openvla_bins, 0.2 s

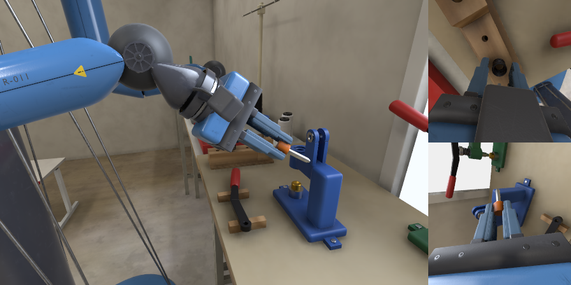R 95 4 357, 82 47 34, -46 88 -11, 16. L 57 -2 772, 26 94 23, -48 34 -81, 36. Base. Camera 358, -4 -93 -37

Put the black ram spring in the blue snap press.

128 128 128 128 128 128 0 128 128 128 128 128 128 1 128 128 128
